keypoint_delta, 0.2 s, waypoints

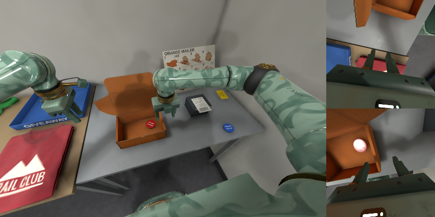R 12 426 319, 1 100 1, 96 -1 26, 67. L -346 354 265, -1 100 0, 28 0 -96, 30. Base. Head -16 49. Camera 548, 0 76 65, 100 0 0

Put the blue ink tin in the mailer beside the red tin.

R557501495491500496509499501 L500500500 B500500500
